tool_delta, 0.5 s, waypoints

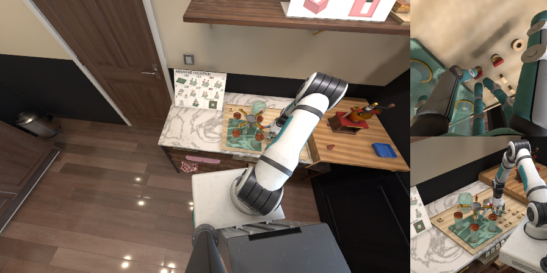R 489 879 520, 0 100 0, -17 0 -99, 19, tips 0 -18 147, 113 -37 129, 10 14 146, -10 14 146, -113 -36 129. Base. Camera 1792, 0 86 50, 100 0 0

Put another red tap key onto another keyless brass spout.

R500500514500500499499t500502500i500500500m500499500r500500500l501500501 B500500500
